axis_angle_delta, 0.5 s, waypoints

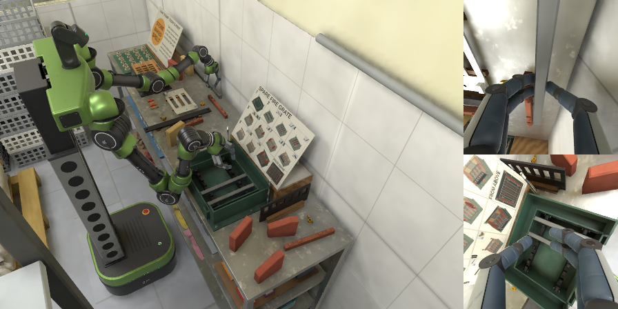R 483 -427 236, 43 -26 -87, -84 -46 -28, 27, tips 0 -22 145, 12 22 147, -12 22 147. L 779 341 63, -9 -21 -97, 100 -4 -9, 12, tips 0 15 145, 12 -15 146, -12 -15 146. Base. Camera 19 -1270 1247, 34 61 -71, 88 -48 1

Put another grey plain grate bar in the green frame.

right position: 0.0 0.0 -0.1; rotation: 1.00 -0.08 0.06 0.1; gripper: 2.7; thumb: 0.0 0.1 0.0; index: 0.0 0.1 -0.1; middle: 0.0 0.1 -0.1
left position: -4.4 -10.1 6.0; rotation: -0.02 0.00 -1.00 19.7; gripper: 0.0; thumb: 0.0 -2.0 -1.0; index: 0.0 1.7 -0.7; middle: 0.0 1.5 -0.6
base: 0.0 0.0 0.0
